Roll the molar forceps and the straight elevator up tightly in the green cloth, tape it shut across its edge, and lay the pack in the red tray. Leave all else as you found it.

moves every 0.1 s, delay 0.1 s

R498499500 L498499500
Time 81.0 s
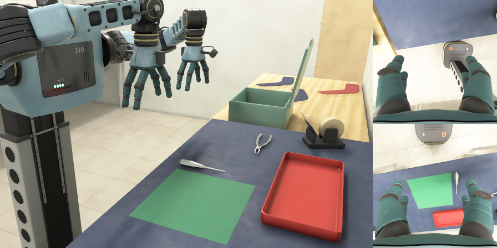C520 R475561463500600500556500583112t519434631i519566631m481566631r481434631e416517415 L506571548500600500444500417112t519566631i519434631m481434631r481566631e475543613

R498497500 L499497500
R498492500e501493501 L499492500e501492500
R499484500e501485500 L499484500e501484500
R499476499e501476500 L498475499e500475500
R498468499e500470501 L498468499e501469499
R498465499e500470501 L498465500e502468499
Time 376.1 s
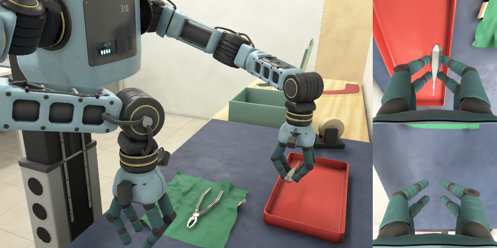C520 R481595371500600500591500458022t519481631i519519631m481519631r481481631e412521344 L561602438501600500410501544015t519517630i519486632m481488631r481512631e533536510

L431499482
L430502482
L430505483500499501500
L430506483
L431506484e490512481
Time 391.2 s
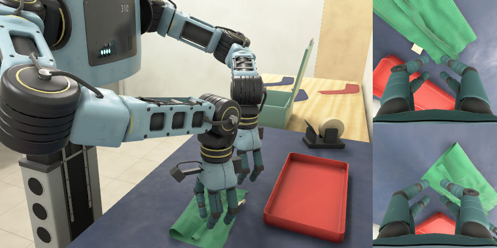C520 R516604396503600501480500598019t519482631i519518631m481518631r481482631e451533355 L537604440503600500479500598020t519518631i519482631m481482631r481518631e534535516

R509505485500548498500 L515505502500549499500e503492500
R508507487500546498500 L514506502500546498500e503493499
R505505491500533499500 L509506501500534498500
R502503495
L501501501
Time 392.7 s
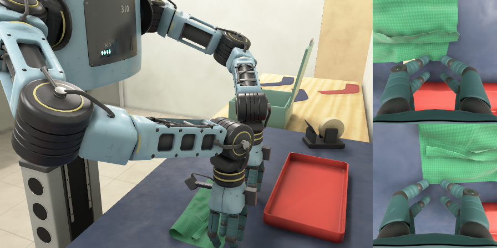C520 R522615392505600498541500591019t519482631i519518631m481518631r481482631e454539359 L540615439505600498542500591020t519518631i519482631m481482631r481518631e533537513

R499505501t500505500i500495500m500495500r500505500 Lt500495500i500505500m500504500r500495500
R500501502 L499502500
L499502499t500495500m500504500
R501502503500501500500t500504500i500496500m500495500r500505500 L499502498t500495500i500505500m500504500r500495500
R501501503t500504500i500496500m500495500r500505500 L498502497t500496500m500504500r500495500
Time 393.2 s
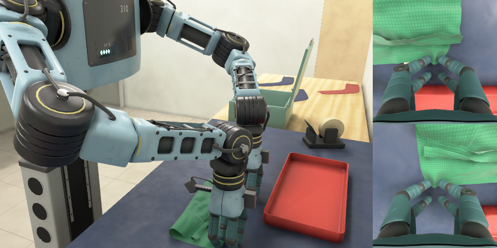C520 R522616393505600498541500591009t519487631i519513631m481513631r481487631e454540359 L539616438505600498542500591008t519512631i519487631m481486631r481513631e533537512

R501501504t500504500i500496500m500495500r500505500 L498502497500500500500t500496500i500504500m500504500r500495500
R501501504t500504500i500496500m500495500r500505500 L498502498t500496500i500504500m500504500r500495500
Rt500504501i500496501m500495500r500505500 Lt500496500i500504500m500504500r500495500
Rt500503501m500495500r500505500 Lt500496500m500504500r500495500
Rt500504500i500496500m500495500r500505500 Lt500501500i500504500m500504500r500495500
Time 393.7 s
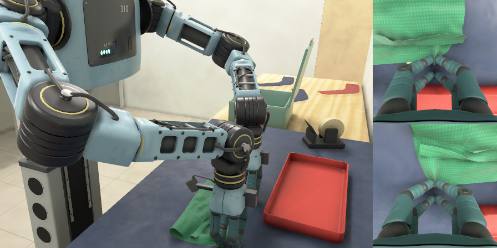C520 R522616394504600498542500591000t519493632i519508631m481507632r481493632e455540360 L539616438504600498542500591000t519507631i519491631m481491631r481506631e533538511

Rt500500499i500494500m500494500r500506500 Li500500501m500505500r500495500
Rt500500499m500493499r500507499 Li500499500m500505500r500494500
Rt500509496i500488494m500487493r500513493 L500502501i500499500m500506499r500495499
Rt500522488i500472481m500470479r500530479 Lm500508499
Rt500532479i500460465m500458462r500542462 Lt500489495i500518492m500521489r500479488
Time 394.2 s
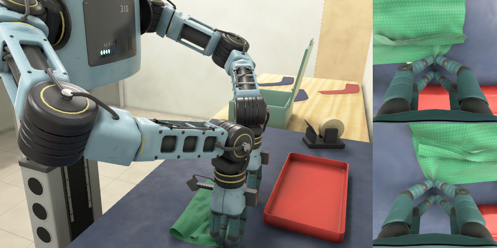C520 R522616394504600498542500591000t519492631i519506631m481505632r481495632e455540360 L539616437504600498542500591000t519508631i519492631m481492633r481505633e533538511

Rt500534476i500457460m500456457r500544457 Lt500478487i500533477m500536473r500464472
Rm500457458r500543458 Lt500470478i500543462m500545457r500454455
Lr500455456
hold
hold
hold
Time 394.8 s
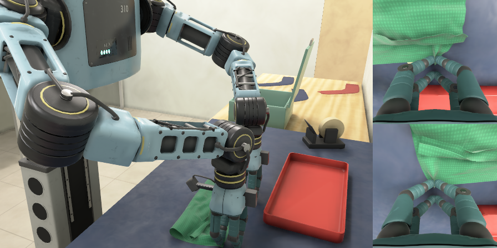C520 R522616394504600498542500591000t519492631i519506631m481504632r481496632e455540360 L539616437505600498542500591000t519507630i519494630m481495632r481504632e532538511

hold
hold
hold
hold
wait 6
R498498501499500498500 L499499502493500502500
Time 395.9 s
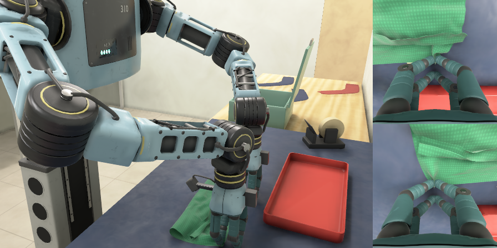C520 R522616394504600498542500591000t519492631i519506631m481504632r481496632e455540360 L539616437505600498542500591000t519507630i519494630m481495632r481504632e532538511

R496494502498500496500 L498496503487500503500
R494490502497500494500 L498494505482500504500
R493487503496500491500 L498491505479499504500
R492486504495500489500 L497490506479498502500
R491486505495500488500 L496489506478497500500
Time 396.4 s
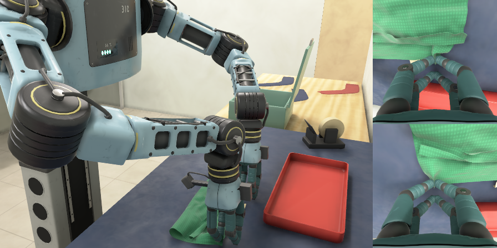C520 R521613395513599494542500591000t519492631i519506631m481504632r481496632e451539357 L539614438500597476541522589000t519508630i519494630m481495632r481504632e532539525

R490487505494500488500 L496489506478496498500
R489487505494500488500 L495489506479496497500
R487488505494500488500 L493489507482496494500
R486489506494500487500 L490487507485495491500
R486491505495500488500 L487486508488493488500
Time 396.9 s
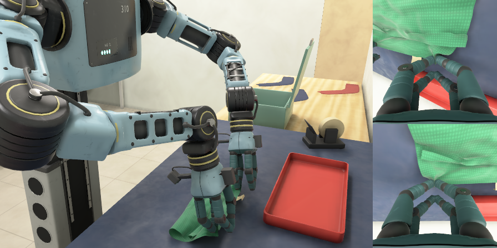C520 R517608396530594486542500591000t519492631i519506631m481504632r481496632e445538354 L537610440508587451538543582000t519508630i519494630m481495632r481504632e528540540

R487492505495500490500 L485487508490493487500
R491494504497500493500 L489490506494494490500e492503514
hold
hold
L499500501
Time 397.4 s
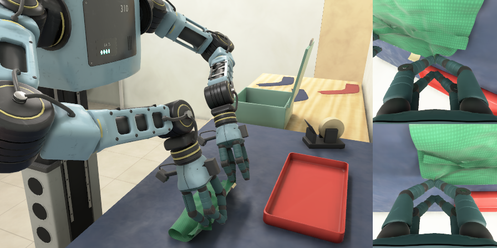C520 R514606398539590482542500591000t519492631i519506631m481504632r481496632e442538353 L534606442521581445537545581000t519507630i519494630m481495632r481504632e525541546

R499500500 L499500500500500500500
hold
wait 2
R498500499 L498500500
L498500500
hold
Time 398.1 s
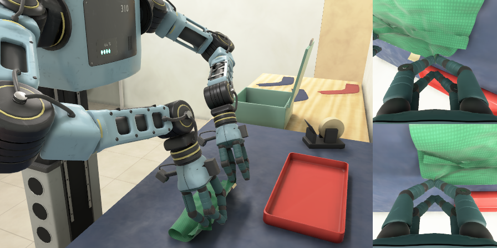C520 R514606397539591482542500591000t519492631i519506631m481504632r481496632e442538353 L534606442522581445537545581000t518508630i519494630m481495632r481504632e525541546

Li500541463
Lt500470479
hold
hold
hold
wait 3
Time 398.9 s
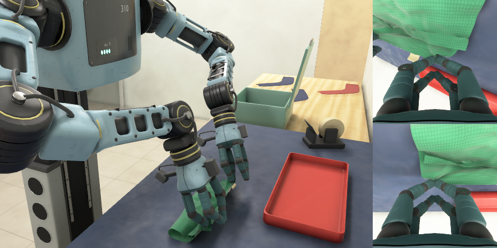C520 R514606397539591482542500591000t519492631i519506631m481504632r481496632e442538353 L533606442521581445537545581000t518507629i519493631m481495632r481504632e525541546

L499499500
hold
hold
hold
hold
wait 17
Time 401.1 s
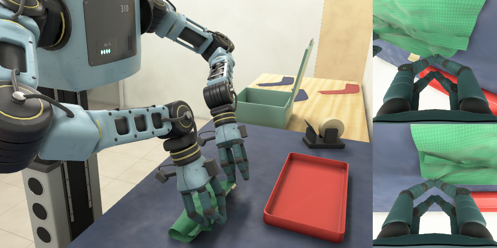C520 R514606397539591482542500591000t519492631i519506631m481504632r481496632e442538353 L533606442521581445537545581000t518507629i519494630m481495632r481504632e525541546

hold
Lt501471480
hold
hold
hold
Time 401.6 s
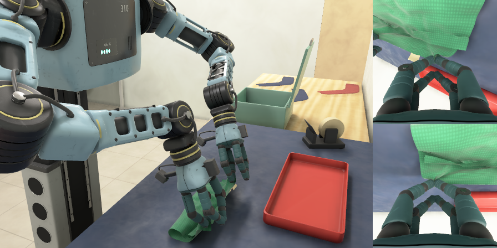C520 R514606397539591482542500591000t519492631i519506631m481504632r481496632e442538353 L533606442522581445537545581000t518506629i519494630m481495632r481504632e525541546

hold
hold
Lt500472481
hold
hold
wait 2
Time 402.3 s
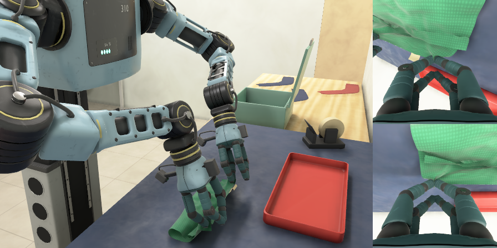C520 R514606397539591482542500591000t519492631i519506631m481504632r481496632e442538353 L533606442521581445537545581000t518506629i519493631m481495632r481504632e525541546

hold
hold
hold
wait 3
R492500504497500494500 L493500504498497495500
R485500507495500489500 L487500507495495490500
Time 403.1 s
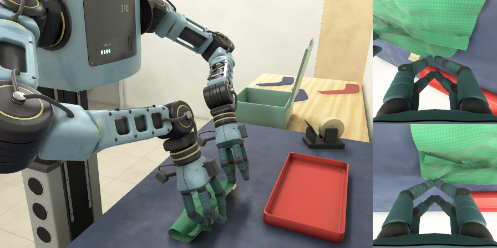C520 R514606397540590482542500591000t519492631i519506631m481504632r481496632e442539353 L533606442522580445537545581000t518506629i519493631m481495632r481504632e525541546

R478501509493500484500 L481500510494493486500
R477501510492500483500 L480500510493492485500
R478503510493500484500 L481502509493492486500
R481504509494500486500 L483504507493493487500i500543461
R487504506496500490500 L489504505495495491500
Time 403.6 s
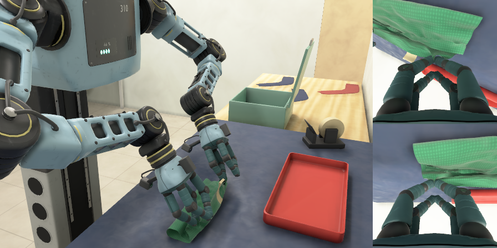C520 R506606401557578474542500591000t519492631i519506631m481504632r481496632e435543353 L526607446542570442537545581000t518506629i519493631m481495632r481504632e518549550

R493502503
L497500501
hold
Lt501472481
hold
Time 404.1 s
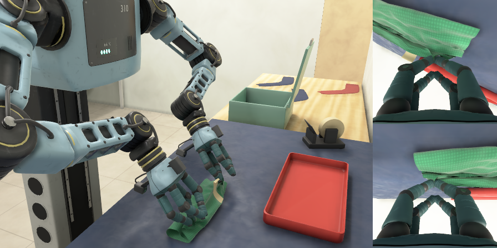C520 R504607401561574472542500591000t519492631i519506631m481504632r481496632e434545354 L525607446546566441538546581000t518506629i519493631m481495632r481504632e516551550

hold
hold
hold
hold
hold
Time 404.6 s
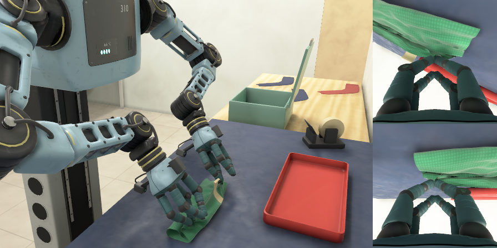C520 R504607401561574472542500591000t519492631i519506631m481504632r481496632e434545354 L525607446547566441538546581000t519506629i519493631m481495632r481504632e516551550

hold
hold
hold
hold
hold
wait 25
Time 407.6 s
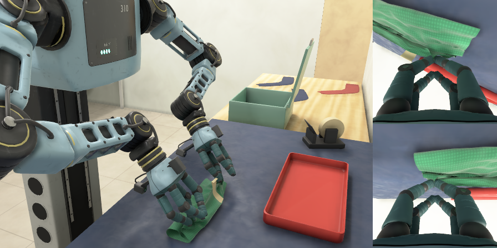C520 R504607401561574472542500591000t519492631i519506631m481504632r481496632e434545354 L525607446546566441537546581000t519506629i519493631m481495632r481504632e516551550

hold
hold
hold
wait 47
R497501501t500533477i500458461e503498499
R495503502t500527482i500464470m500463468r500537468
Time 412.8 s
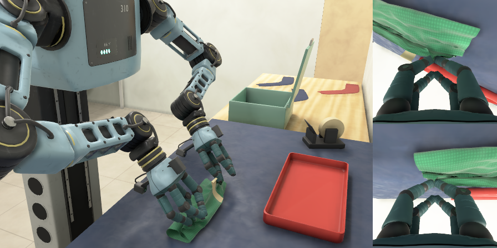C520 R504607401561574472542500591000t519492631i519506631m481504632r481496632e434544353 L525607446546566441538546581000t519506629i519493631m481495632r481504632e516551551

Rt500511493i500483489m500484488r500516488
Rt500496499i500504499m500506498r500494498
R498499501t500492501i500509501m500510500r500490500
Rt500491501i500511501
R498498501t500495501i500508501
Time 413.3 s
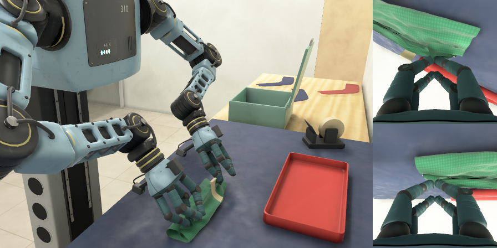C520 R503608402561574472542500591007t519487631i519511631m481510630r481489630e435544353 L525607446546566441538546581000t519506629i519493631m481495632r481504632e516551551

R497498501500500501500t500505500i500496500m500496500r500504500
R494494504502500505500t500505500i500495500m500495500r500505500
R491491509505500510500t500505500i500495500m500495500r500505500
R488491517510499514500t500505500i500495500m500495500r500505500
R486494524514498515500t500505500i500495500m500495500r500505500
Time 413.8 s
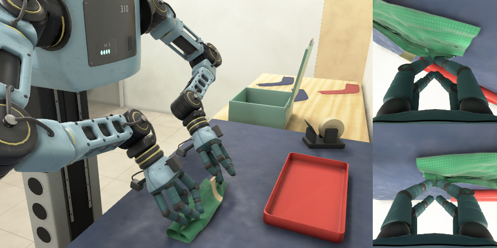C520 R501606404556579474542499591004t519490631i519510631m481509631r481491631e435543353 L525607446546566441538546581000t519506629i519493631m481495632r481504632e516551551

R485497529517498515500t500505500i500495500m500495500r500505500
R486499532517498515500t500506500i500495500m500495500r500506500
R491501535516499514500t500507499i500493499m500494499r500507499
R497503538513499513500i500492499m500493499
R504505540510499511500t500516492i500478488m500478488r500521488
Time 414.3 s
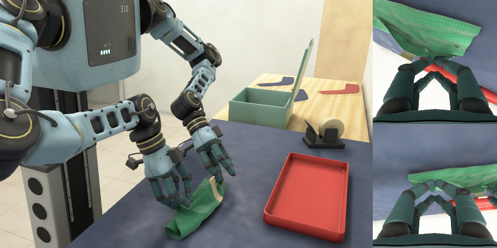C520 R496606416539592494541488590000t518493633i519509633m481507633r481494633e439544354 L525607446546566441538546581000t519506629i519493631m481495632r481504632e516551551

R509506541507498510500t500527482i500461472m500462472r500537472
R511507539505498509500t500536472i500452455m500454455r500546455
R511506534504498508500t500535473
R507504523t501533475m500455456r500545456
R504502513t501532476
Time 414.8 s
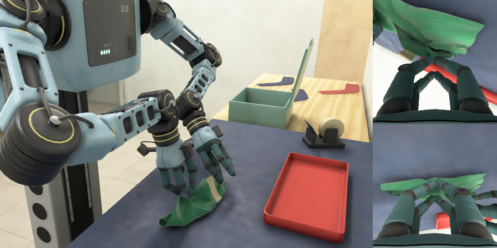C520 R500608431526597503541486590000t518497631i519508633m481504632r481496632e450549363 L525607446546566441538546581000t519506629i519493631m481495632r481504632e516551550

hold
hold
hold
hold
hold
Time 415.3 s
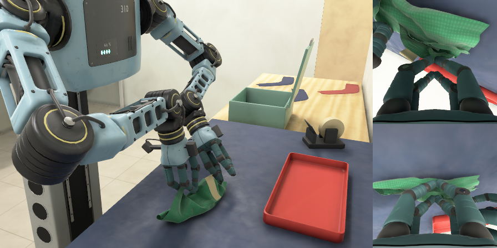C520 R500609433525597504541486590000t518497631i519508633m481504632r481496632e451550364 L525607446546566441538546581000t519506629i519493631m481495632r481504632e516551551

R497497491497501498500e498494495
R495495482494501495500
R494494473492501493500
R493494470490501492500
R494495468489501491500
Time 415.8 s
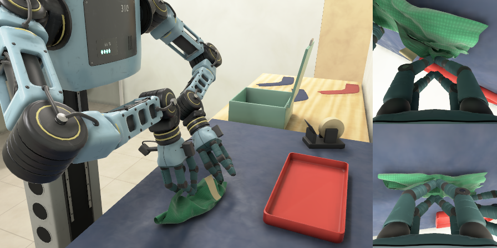C520 R499607427530595498541489590000t518497630i519508633m481504632r481496632e449548361 L525607446546566441538546581000t519506629i519493631m481495632r481504632e516551551

R494496468489501489500
R495498469488501488500
R494500470488501488500
R495501472489501488500t501531477
R495502474491501489500
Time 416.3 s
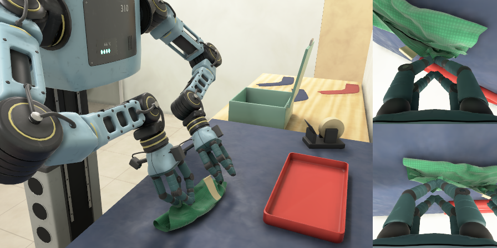C520 R498606413545588482541498591000t518498630i519508633m481504632r481496632e441545356 L525607446546566441538546581000t519506629i519493631m481495632r481504632e516551551

R495504477493501490500
R495504480495500492500
R496503487
R497501493498500497500
hold
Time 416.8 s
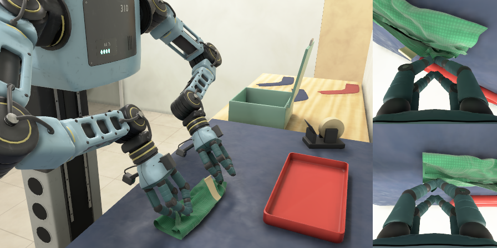C520 R496608406553581476541500591000t518498630i519508633m481504632r481496632e435543353 L525607446546566441538546581000t519506629i519493631m481495632r481504632e516551551

hold
hold
hold
hold
hold
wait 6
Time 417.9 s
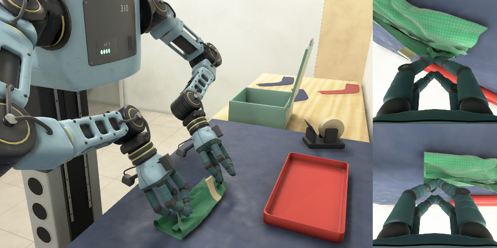C520 R496608406554581475542500591000t518498630i519508633m481504632r481496632e434543353 L525607446546566441538546581000t519506629i519493631m481495632r481504632e516551551

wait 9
R497501500
R496502500t501530477i500453456m500456457r500545457
R496502500t501521486i500462470m500465472r500535472
Rt501500497i500488490m500491492r500509492
Rt501484501i500509498m500513499r500487499
Rt501481501i500512498m500515499r500485499
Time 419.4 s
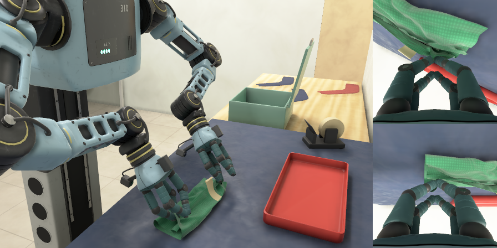C520 R495608405554581475542500591000t518496629i519509632m481506631r481494631e434544353 L525607446546566441538546581000t519506629i519493631m481495632r481504632e516551551

Rt501482502i500514500
Rt500493500i500508500
Rt500500501i500502500
Rt500501500i500498500m500498500r500501500
Rt500505498i500490497m500491497r500509497
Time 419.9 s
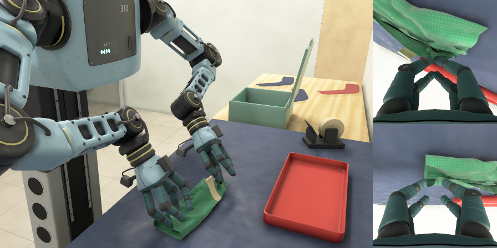C520 R495608405554581475542500591025t519479631i519520631m481519631r481481631e434544353 L525607446546566441538546581000t519506629i519493631m481495632r481504632e516551551

R498499501t500501500i500500501m500501500r500499500
R495494501501500502500i500502501
R493489502502500504500
R493486502504500508500
R493487503506500512500i500501500e505487494
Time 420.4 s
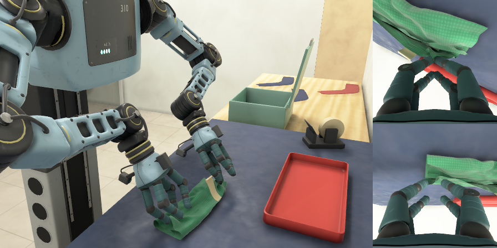C520 R494606406551583477542500591023t519480631i519519631m481520631r481480631e433542352 L525607446546566441538546581000t519506629i519493631m481495632r481504632e516551551

R494488503507500515500
R496489503507500516500
R497491503505500512500
R498495502503500507500
hold
